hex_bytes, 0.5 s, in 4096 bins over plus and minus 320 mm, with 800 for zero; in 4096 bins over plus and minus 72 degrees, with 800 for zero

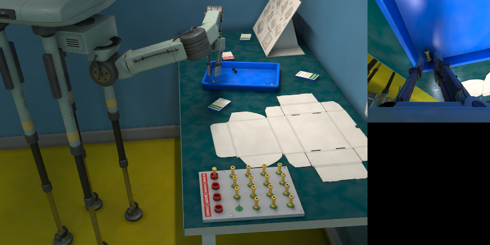R 80 776 1655, -7 96 -29, 90 -7 -43, 22. Base. Camera 839, -3 53 85, 100 7 0

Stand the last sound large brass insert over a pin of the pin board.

7FC7F38037FB7BC6C9D10800800800
